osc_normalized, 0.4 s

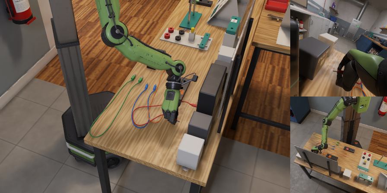R 242 -638 40, 6 -25 -97, -64 -75 16, 0, tips 13 34 108, 19 54 110, 7 45 63, -10 43 56. Base. Camera -129 -1412 1042, 21 67 -71, 95 -30 0

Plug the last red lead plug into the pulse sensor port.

[-0.161, 0.139, -0.171, 0.044, -0.024, 0.008, 0.99, 0.000, 0.000, 0.000, 0.000, 0.000, 0.000, 0.000, 0.000, 0.000, 0.000, 0.000, 0.000, 0.000, 0.000, 0.000]
